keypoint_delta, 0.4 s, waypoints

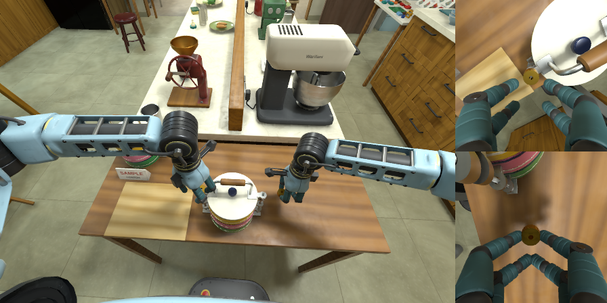R 194 582 275, 0 100 0, 9 0 100, 19, tips 19 -18 130, 19 17 131, -19 5 127, -19 -5 126. L -87 485 239, 0 100 0, 80 0 -61, 33, tips 19 25 131, 19 -25 131, -19 -25 131, -19 25 131. Base. Head 4 53. Camera 683, 0 80 60, 100 0 0

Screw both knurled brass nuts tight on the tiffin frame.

R469445498515500516487500481t500519492i500471485m500485491r500516491 L501499500503501497496501502t500500500i500500500m500499500r500500500 B500501501 E500500
